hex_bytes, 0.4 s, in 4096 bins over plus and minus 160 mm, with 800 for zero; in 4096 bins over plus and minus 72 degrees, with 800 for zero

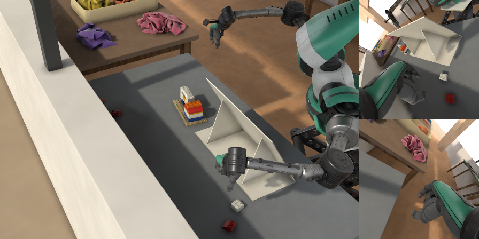R 178 1053 1901, 1 100 0, -32 0 95, 24, tips 15 20 125, 16 74 125, 6 43 74, -10 40 66, -21 39 60. L 163 1012 940, -10 100 2, -9 1 -100, 26, tips 15 -18 124, 15 -75 125, 7 -43 74, -10 -40 66, -21 -39 59. Base. Camera 1189, 0 63 78, 100 0 0

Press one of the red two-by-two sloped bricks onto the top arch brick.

800800800800800800C068008008008008008008008008008008008008008008008FF9C2C208337E6A3BBAC800800800800800800800800800800800800800800800800800800
